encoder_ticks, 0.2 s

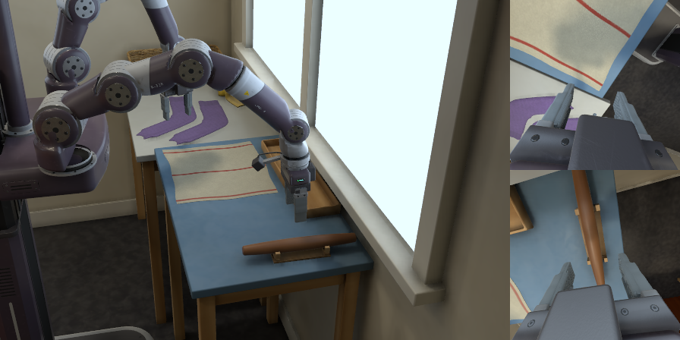R joints 10 61 -2 72 0 45 -10, 589 -278 146, 6 0 -100, -1 -100 0, 72. L joints 20 19 29 111 0 21 -92, 364 300 161, 0 0 -100, -95 -33 0, 65. Torso joints 811. Base. Camera 199 -1507 989, 20 84 -50, 98 -22 1
2159,2743,2029,2863,2054,2565,1939,72,2279,2262,2378,3311,2052,2290,1006,65,811,0,0,2048

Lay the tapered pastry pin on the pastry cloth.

2154,2813,2030,2799,2057,2544,1945,72,2288,2291,2400,3303,2050,2248,898,63,811,0,0,2048
